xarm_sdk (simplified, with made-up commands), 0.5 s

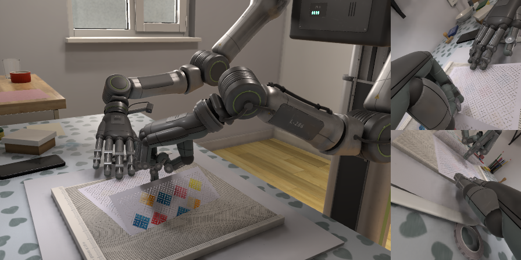R 742 -48 721, 13 21 -97, 17 96 23, 36, tips 66 124 89, 32 172 114, 4 183 119, -21 172 116, -46 144 105. L 723 161 801, 19 -12 -97, -83 50 -23, 0, tips 25 -53 96, 21 -56 148, 7 -52 89, -12 -48 79, -26 -46 71. Camera 928 765 1106, -42 -86 -30, -90 43 3
right.set_servo_cartesian([742.1, -48.1, 720.7, 166.9, 5.0, 168.6])
right.set_gripper_position(268)
right.move_thumb(65.8, 123.7, 88.6)
right.move_index(31.9, 171.5, 114.4)
right.move_middle(4.2, 183.5, 119.3)
right.move_ring(-20.9, 172.1, 115.7)
right.move_little(-46.5, 143.6, 104.9)
left.set_servo_cartesian([723.3, 161.4, 801.5, -166.9, -0.1, -121.1])
left.set_gripper_position(0)
left.move_thumb(25.3, -52.6, 95.7)
left.move_index(21.0, -56.0, 148.0)
left.move_middle(7.3, -52.1, 88.8)
left.move_ring(-12.1, -48.1, 78.6)
left.move_little(-26.4, -45.8, 71.2)

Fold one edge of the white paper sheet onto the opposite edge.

right.set_servo_cartesian([741.8, -49.5, 717.5, 168.1, 4.9, 168.6])
right.set_gripper_position(154)
right.move_thumb(65.9, 123.6, 88.7)
right.move_index(31.2, 165.4, 121.0)
right.move_middle(6.5, 177.5, 127.7)
right.move_ring(-20.8, 172.5, 115.6)
right.move_little(-47.5, 146.8, 100.3)
left.set_servo_cartesian([716.7, 182.2, 803.6, -166.8, -0.1, -121.1])
left.move_thumb(25.7, -53.0, 95.6)
left.move_index(20.9, -56.6, 148.4)
left.move_middle(7.1, -51.7, 89.0)
left.move_ring(-12.1, -48.3, 78.7)
left.move_little(-26.4, -45.8, 71.1)
